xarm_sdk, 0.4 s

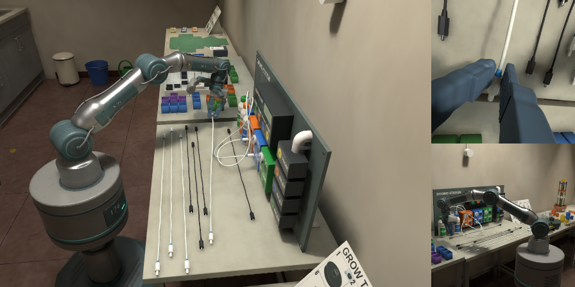R 391 567 80, -12 -22 -97, -92 -33 19, 11. Base. Camera 821 -759 849, -24 79 -56, 96 30 1
arm.set_servo_cartesian([390.7, 566.7, 79.7, 168.7, -9.5, -68.4])
arm.set_gripper_position(108)
base.move(0.0, 0.0, 0.0)

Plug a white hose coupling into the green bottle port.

arm.set_servo_cartesian([397.5, 567.5, 124.5, 175.9, -22.9, -60.5])
arm.set_gripper_position(0)
base.move(0.1, 0.0, 0.0)
